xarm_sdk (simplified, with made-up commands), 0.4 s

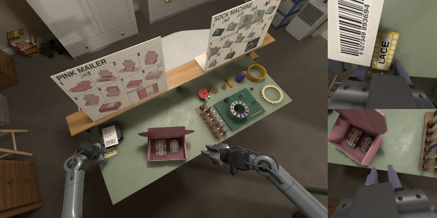R 310 -221 135, 28 43 -86, 70 -70 -13, 30. L 297 357 15, 0 0 -100, -93 -38 0, 62. Base. Head 0 68. Camera 217 0 943, 37 0 -93, 0 -100 0
right.set_servo_cartesian([310.2, -221.2, 135.5, -171.6, -29.8, 40.5])
right.set_gripper_position(270)
left.set_servo_cartesian([296.5, 356.8, 15.1, 179.8, 0.1, -67.7])
left.set_gripper_position(561)
base.move(0.0, 0.0, 0.0)
head.move(0.0, 68.0)

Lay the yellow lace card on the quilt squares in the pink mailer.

left.set_servo_cartesian([296.7, 356.8, 15.3, 179.9, 0.0, -67.8])
left.set_gripper_position(389)
base.move(0.0, -0.1, 0.0)
head.move(0.1, 68.0)
